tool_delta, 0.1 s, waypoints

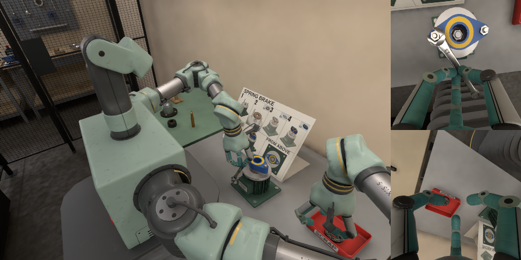R 276 558 332, 0 100 0, -48 0 88, 44, tips 0 -30 132, 26 15 133, -26 15 133. L 111 581 604, 18 98 1, 80 -14 -58, 1, tips 0 13 146, 4 -4 145, -6 -3 146. Base. Camera 758, -6 57 82, 99 10 0

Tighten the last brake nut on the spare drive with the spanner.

R501501500501500499500t500500500i499499500m500500500 L504482497497496530524t500476485i475516477m528515475 B501500500
